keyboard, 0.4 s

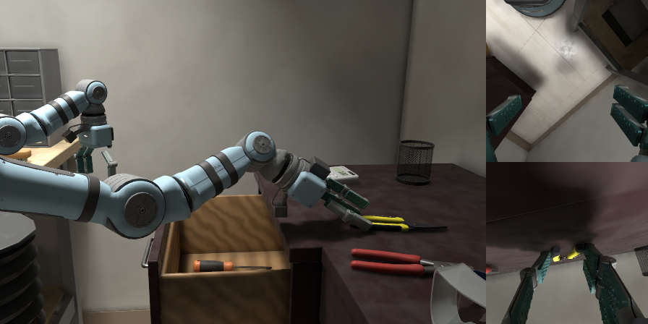R 216 293 746, 85 53 6, 3 -16 99, 49. L -387 336 1101, 0 100 0, -77 0 64, 120. Camera 554, 0 25 97, 100 -1 0

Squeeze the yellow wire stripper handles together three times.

R> d6 f3 w1 k3 z49
